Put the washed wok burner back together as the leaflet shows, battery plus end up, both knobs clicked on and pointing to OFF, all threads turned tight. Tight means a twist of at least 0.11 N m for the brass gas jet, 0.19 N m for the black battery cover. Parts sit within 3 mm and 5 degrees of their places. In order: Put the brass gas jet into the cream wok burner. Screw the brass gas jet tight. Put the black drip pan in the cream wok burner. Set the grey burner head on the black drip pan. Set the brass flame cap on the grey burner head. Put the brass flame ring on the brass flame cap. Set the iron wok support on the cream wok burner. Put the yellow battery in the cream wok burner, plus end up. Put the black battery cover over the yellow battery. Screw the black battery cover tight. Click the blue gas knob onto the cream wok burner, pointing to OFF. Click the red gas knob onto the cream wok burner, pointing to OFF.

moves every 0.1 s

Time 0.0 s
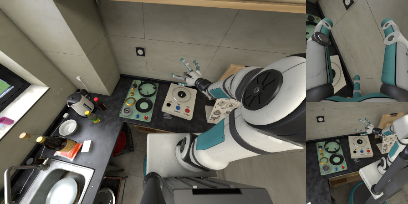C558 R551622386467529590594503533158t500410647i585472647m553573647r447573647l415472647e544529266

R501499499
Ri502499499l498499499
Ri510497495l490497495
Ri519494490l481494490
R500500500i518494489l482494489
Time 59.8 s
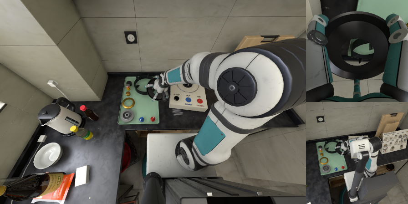C558 R507656376485588544427460556158t500404643i592470642m557578642r444577643l409470642e538530277

R550486539497514499500
R552490538493514498500
R555493536491514498500
R557496532489513498500
R559499529487513498500
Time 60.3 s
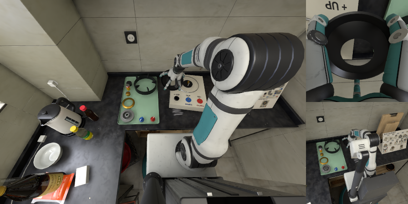C558 R536651395497594535443470577158t500404643i592470642m557578642r444577643l409470642e542533290

R561501525485513499500
R562503520484513500500
R560504514484513501500
R556506508485512501500
R544511504488508501500
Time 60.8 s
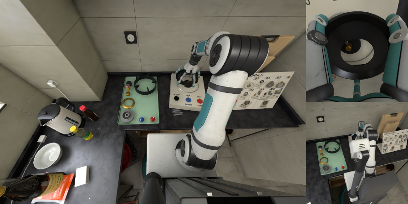C558 R570654403500600504465496594158t500404643i592470642m557578642r444577643l409470642e551544310

R526519501493505501500
R511524500
R503525499
R500519499
R500509499
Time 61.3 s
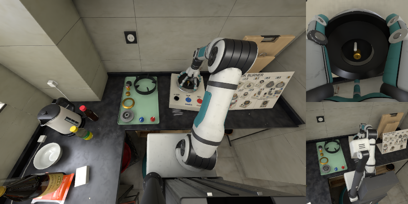C558 R574665404500600500468500595158t500404643i592470642m557578642r444577643l409470642e555550318

hold
hold
hold
R499500498t501516506r516481508l523508508
R499501497500500499500
R500503497
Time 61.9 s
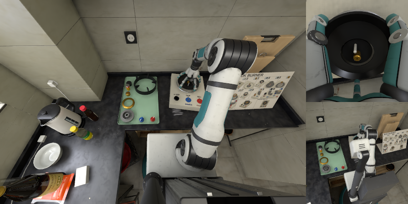C558 R574666403501600500468500595158t500404643i592470642m557578642r444577643l409470643e555550318

R500504499
R501504499
R501504499
R500505499
R500505499
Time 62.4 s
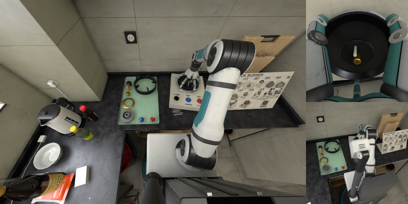C558 R574669403501600500468500595158t500404643i592470642m557578642r444578643l409470643e555551319

R500504499
hold
Rt501517505i474510508r515481507l522507507
R500501499
hold
R500499499500500500500
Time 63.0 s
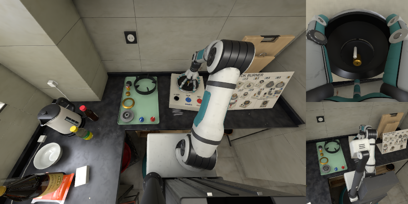C558 R574670403500600500468500595158t500404642i592470642m557578642r444578643l409470642e556552320

hold
hold
hold
R500499499500500500500
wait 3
Rt501515505i475508508m486479508r515482507l521506507
Rt501507503i488504505m494490505r507491504l510503504
Rt500499500i500500501m500500501r500500501l500501500
Ri501500500m500500499r500501500l499500500
Rt500500499i500500499m500500499l500500499
Rt500500499i500500499m500500499r500500499l500500499
Rt500499499i501500499m501501499r499500499l499499499
Rt500494496i505498496m503504497r497504496l495498497
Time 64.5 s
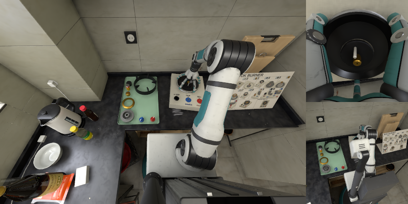C558 R574670403500600501468499595158t500402641i595470640m559580640r442580641l406470641e556551319

Rt500493496i505498496m503504496r496505495l494498496
Rt500495497i504498497m502503497r497504497l496499497
Ri501499500m501501499r499502499l498499499
R501497499m500501500
R500493499
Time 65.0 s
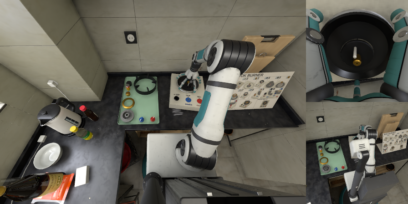C558 R574670403500600501468499595158t500395637i599467637m561584637r439585637l401468637e556551319

R500486499
R500479499
R500481499
R500490499
hold
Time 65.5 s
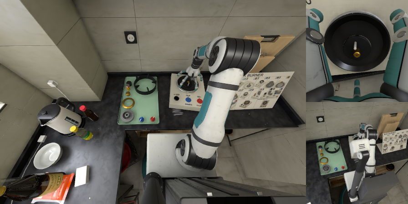C558 R574662403500600501468499595158t500395637i599468638m561585637r439585638l401468638e555549316

hold
R495494499502509499500t500501501i497501502m500499501r501498502l502501502
R487486498505518499500t500505504i494502504m498496503r503495504l506502504
R471477495510520500500t500508506i491503506m496494506r505493506l509503506
R457472491515519501500t500510507i490504507m494492507r506491507l510503507
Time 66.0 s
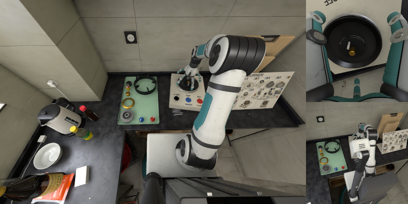C559 R568657403502600508488492599158t500400641i594469641m560582640r441581641l406469641e551544310

R449471486517517502500t500511506i489504505m493491507r507491506l511504506
R448474482517513504500t500510503i489504503m493490504r507490503l511504503
R450477479517510506500t500508501i489503501m493490502r507490501l511504501
R451479475516509508500t500505500i491503500m493491500r506491500l510503500
R451482470515508510500t500503500i491503500m494492500r506492500l510503500
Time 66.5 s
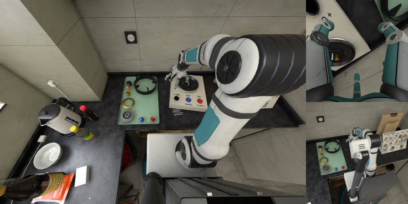C558 R540644394500592539514461591149t500415646i577475647m548566647r452565647l423475647e542531284

R452485467513507511500t500504500i491503500m494492500r506492500l510503500
R453488465511507513500t500507500i495501500m497496500r503496500l505501500
R454491464508508515500t500509500i495501500m497496500r503496500l505502500
R454496462504509517500t500510500i496501500m497496500r502497500
R454500462501510518500t500504501i495502501m497496501r503496501l505502501
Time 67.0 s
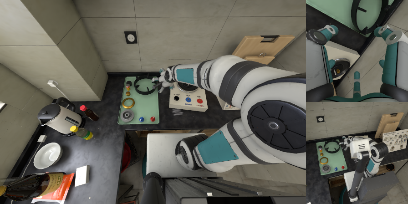C558 R513638376487581556539452579128t500426647i567478647m542558646r458557646l433478647e543529260

R454504463496511519500t500512501i480507500m487482500r513482500l521507500
R454507464492511519500t500499500i500501500m499499500r501500500l501500500
R453511465488513518500t500501499i505499499l495498499
R452514466486514517500
R453517467484514515500
